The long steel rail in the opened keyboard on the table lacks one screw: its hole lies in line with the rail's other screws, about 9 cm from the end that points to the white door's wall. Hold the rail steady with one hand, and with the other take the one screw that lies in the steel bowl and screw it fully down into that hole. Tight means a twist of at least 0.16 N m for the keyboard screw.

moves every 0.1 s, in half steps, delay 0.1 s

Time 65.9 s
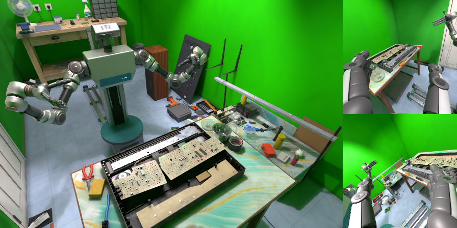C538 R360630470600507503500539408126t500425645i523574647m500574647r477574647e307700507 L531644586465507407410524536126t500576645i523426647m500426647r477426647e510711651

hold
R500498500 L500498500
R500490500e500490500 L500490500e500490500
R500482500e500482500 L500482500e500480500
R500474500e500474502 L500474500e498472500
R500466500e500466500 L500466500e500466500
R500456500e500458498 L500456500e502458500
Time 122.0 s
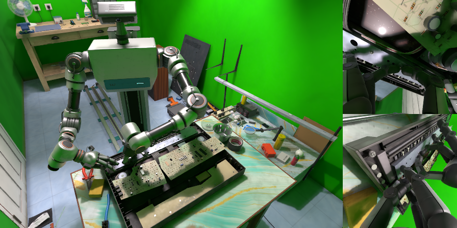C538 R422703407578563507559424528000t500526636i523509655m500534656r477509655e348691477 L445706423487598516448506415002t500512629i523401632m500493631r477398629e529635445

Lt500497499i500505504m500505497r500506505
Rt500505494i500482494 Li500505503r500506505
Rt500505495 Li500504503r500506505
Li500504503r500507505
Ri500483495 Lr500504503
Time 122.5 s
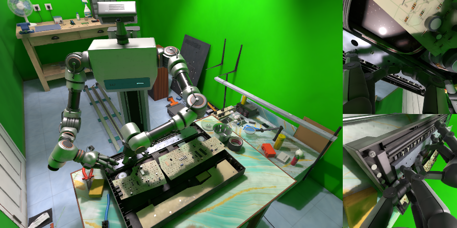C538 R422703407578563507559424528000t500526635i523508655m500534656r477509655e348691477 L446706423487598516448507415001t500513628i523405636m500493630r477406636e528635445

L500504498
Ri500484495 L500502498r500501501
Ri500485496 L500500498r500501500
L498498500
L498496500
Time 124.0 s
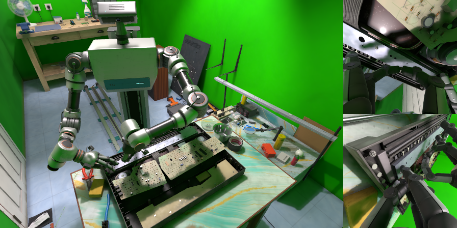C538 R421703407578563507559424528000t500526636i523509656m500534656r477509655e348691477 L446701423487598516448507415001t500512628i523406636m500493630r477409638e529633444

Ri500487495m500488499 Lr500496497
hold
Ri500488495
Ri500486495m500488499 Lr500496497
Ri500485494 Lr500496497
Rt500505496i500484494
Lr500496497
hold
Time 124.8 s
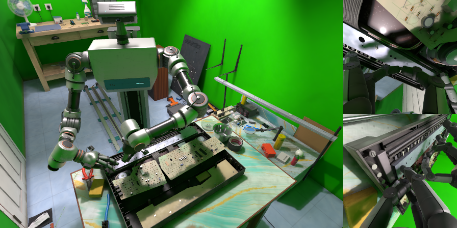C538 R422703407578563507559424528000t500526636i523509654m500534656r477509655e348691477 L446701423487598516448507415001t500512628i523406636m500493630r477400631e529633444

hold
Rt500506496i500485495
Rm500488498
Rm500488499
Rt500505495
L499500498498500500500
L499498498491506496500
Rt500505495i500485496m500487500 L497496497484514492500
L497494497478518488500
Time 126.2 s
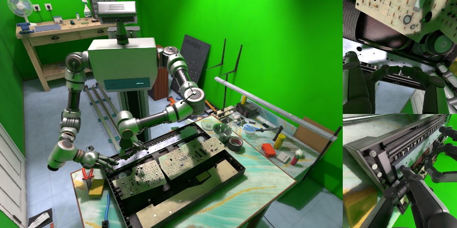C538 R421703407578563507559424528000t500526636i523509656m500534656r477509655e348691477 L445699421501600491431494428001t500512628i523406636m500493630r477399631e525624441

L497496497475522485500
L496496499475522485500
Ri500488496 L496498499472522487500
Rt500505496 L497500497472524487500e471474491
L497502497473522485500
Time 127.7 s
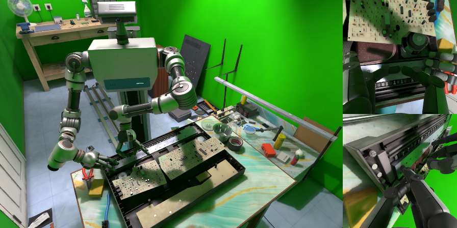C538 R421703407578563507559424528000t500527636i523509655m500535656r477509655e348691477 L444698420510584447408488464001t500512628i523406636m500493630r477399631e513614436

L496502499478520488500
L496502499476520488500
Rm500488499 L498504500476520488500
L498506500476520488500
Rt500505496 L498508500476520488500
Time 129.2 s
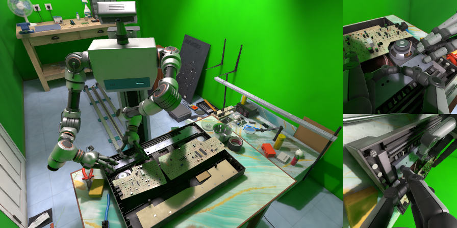C538 R421703407578563507559424528000t500527635i523509656m500535655r477509655e348691477 L442701419495546411401507509001t500512628i523406636m500493630r477399631e494616435

hold
L500506500
Ri500490497m500488499 L500510498
L500510498
L500508500
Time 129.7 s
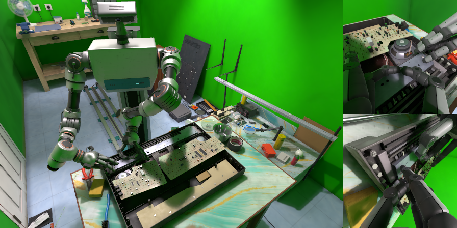C538 R421703407578563507559424528000t500526636i523509656m500534656r477509655e348691477 L442703419496546411401507509001t500512628i523406636m500493630r477399631e493617436

Ri500490496m500488499 L500506500
Ri500489496 L500506500
hold
Rt500505496i500488496 Le494498500
Ri500489497 L499502498
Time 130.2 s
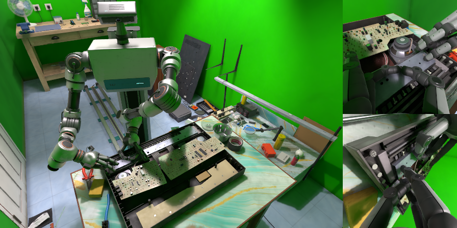C538 R421703407578563507559424528000t500526636i523509655m500534656r477509655e348691477 L442704419496546411401507509001t500512628i523406636m500493630r477399631e493618436

Rm500488498
Rt500506496
Ri500487496m500488499
Rt500505495
hold
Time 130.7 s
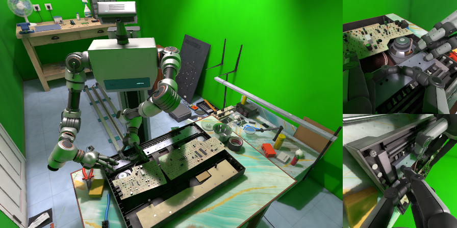C538 R421703407578563507559424528000t500527636i523509655m500535655r477509655e348691477 L442704419496546411401507509001t500512628i523406636m500493630r477399631e493618436

Rm500487500
Ri500487496 L500494498
L500488500502498500500
Ri500486496 L500488500510492502500
Rm500488499 L502492500519486507500
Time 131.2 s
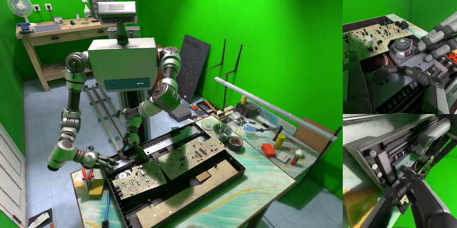C538 R421703407578563507559424528000t500526636i523509655m500534656r477509655e348691477 L442703419496547412401507508001t500512628i523406636m500493630r477399631e493617435

L504490501528478511500
Ri500487496 L503488503536472513500
L503488503542468515500
L505490503546466516500
Rt500506496 L506492501548466516500
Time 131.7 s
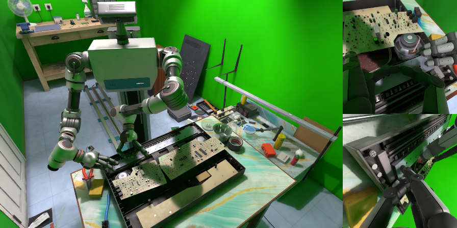C538 R421703407578563507559424528000t500526636i523509655m500534656r477509655e348691477 L443700421508569429401497486001t500512628i523406636m500493630r477399631e503614435

L506496501547464518500
Ri500487497 L506502501545464517500
L505506503546466516500
Rt500505495 L506510501548466516500
Ri500485495 L506514501545466517500
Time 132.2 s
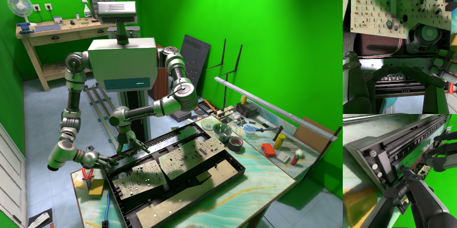C538 R421703407578563507559424528000t500527636i523509656m500534656r477509655e348691477 L445700423513594469412496453001t500512628i523406636m500493630r477399631e516618437

Rt500505494i500483494 L506514501541468516500
Rt500505495 L506514501536472513500
Ri500487496 L504512501528480511500
Ri500490497 L502510499521486507500
L502506499
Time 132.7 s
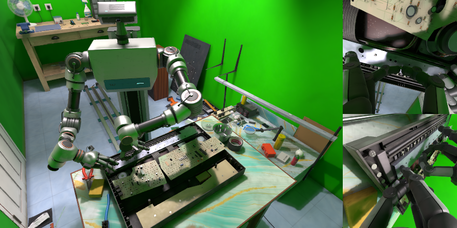C538 R422703407578563507559424528000t500526635i523508655m500534656r477509655e348691477 L446703424503600507428507431001t500512628i523406636m500493630r477399631e523627441

L500502500502498500500
L500500500
Ri500490496m500488499
hold
Ri500489496
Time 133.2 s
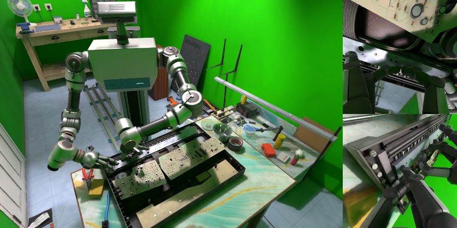C538 R421703407578563507559424528000t500526635i523509656m500534656r477509655e348691477 L446704424501599511431509429001t500512628i523406636m500493630r477399631e523629441

Rt500506496i500488496 L500504498503500503500
Ri500487496 L500506498507500506500
L500508498506500508500
L500508500506500508500
Rt500505495 L498506500505500505500
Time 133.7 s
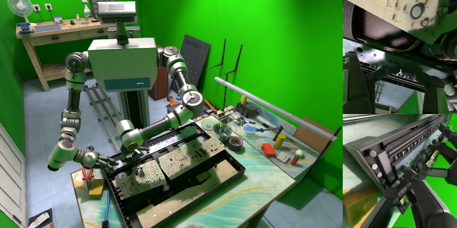C538 R421703407578563507559424528000t500527636i523509655m500534656r477509655e348691477 L446705424498599514430509429001t500512628i523406636m500493630r477399631e524631442

Ri500487496 L498504500503500503500
Ri500486496
Rt500505495m500488500
hold
Ri500487497
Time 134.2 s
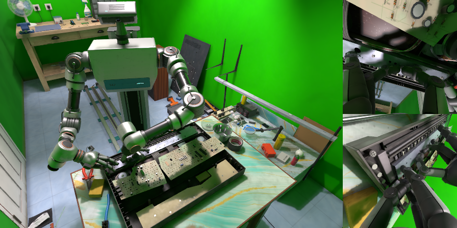C538 R421703407578563507559424528000t500526636i523509655m500535656r477509655e348691477 L446706424495598517430509429001t500512628i523406636m500493630r477399631e525632442

Ri500488497 Lr500498498
Rm500488499 Lt500499500m500501500r500499499
Ri500489497 Lt500501500i500499500m500499500r500501500
Lr500501501
Ri500490497 Lt500502500m500498500
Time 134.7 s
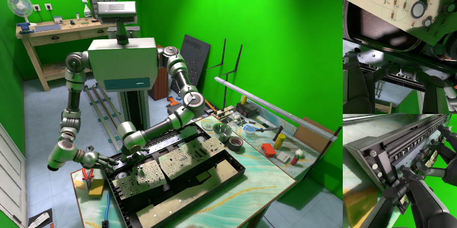C538 R421703407578563507559424528000t500526636i523509656m500534656r477509655e348691477 L446706424495598517430509429002t500512629i523406636m500493630r477400631e525632442

Rm500488499 Lt500503500i500500501m500497500
Ri500490497 L500500498t500505500i500499500m500494500
Rt500506496i500489497m500488498 Lt500506500i500496497m500491500r500499499
Lt500504500i500494495
Li500494495
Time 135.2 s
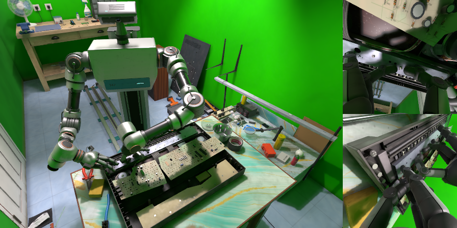C538 R421703407578563507559424528000t500526636i523509656m500534655r477509655e348691477 L446706424495598517430509429014t500518629i523404635m500486630r477399630e525632442

Li500496496r500499499
Rt500505495i500490497m500487499 Li500497497
Rm500487500
Li500497498
Ri500489496m500487500
Rt500505495 Li500497497
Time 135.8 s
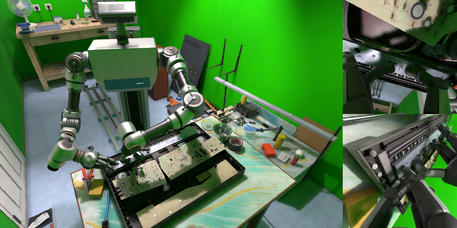C538 R421703407578563507559424528000t500527636i523509656m500535656r477509655e348691477 L446706424495598517430509429018t500519628i523400631m500483630r477398629e525632442

hold
hold
Ri500488496 L500500498500508502500
Ri500487496m500488499 L500500498500522502500
Ri500488497 L501498496501532502500
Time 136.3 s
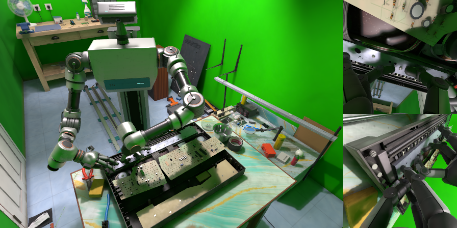C538 R421703407578563507559424528000t500526636i523509655m500534656r477509655e348691477 L446706424495598517428508431019t500519629i523398629m500483630r477398629e525632443

Rt500505496 L499498496501536504500
Ri500487496 L501500496501536504500
Ri500488497 L503502497501536504500
L501504496501534504500
Rm500488498 L501504496500530502500
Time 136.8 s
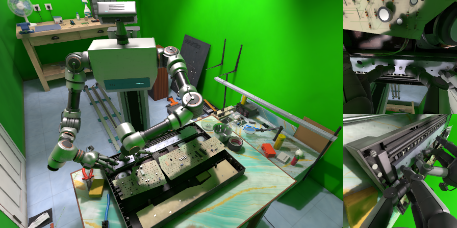C538 R421703407578563507559424528000t500526636i523509655m500534656r477509655e348691477 L446705424497598519410506458019t500519629i523397629m500483630r477398629e524631442

Rt500506496 L501506496500520502500
Ri500489497m500488499 L500506498
Rt500505495 L500504500500502500500
Ri500490497 Lt500500501
Rm500487500
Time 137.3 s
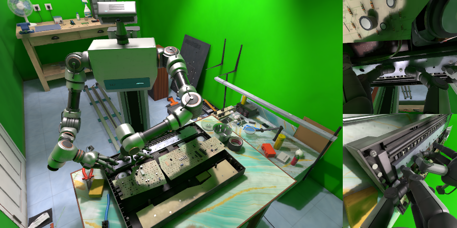C538 R421703407578563507559424528000t500527635i523509656m500535655r477509655e348691477 L446706423499598519404504473018t500519628i523397629m500483630r477398629e522632442

Rt500505495
Lt500501502
Ri500489496
Rm500488499
Lt500496501m500505500
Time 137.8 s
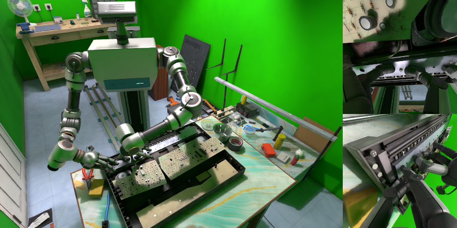C538 R421703407578563507559424528000t500526636i523509656m500534656r477509655e348691477 L446706423499598519404504473018t500518628i523397629m500483630r477398629e522631442

hold
Rt500506495i500487496 L501504502
Lt500497500m500505500
Rt500506496 Lt500497500m500505500
Lm500505500
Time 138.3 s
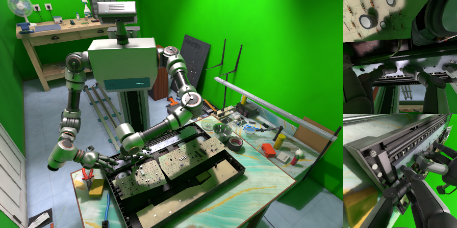C538 R421703407578563507559424528000t500526636i523509655m500534656r477509655e348691477 L446706423499598519404504473009t500515628i523397629m500488630r477398629e523631442

Ri500486496m500488498 Lt500497501m500505500
Rm500488499 Lt500497501m500505500
Rt500505495 Lt500497501
Ri500488497 L500504498t500501500m500502499
Rt500505495m500487500 Lt500499498i500504504m500505496r500504503
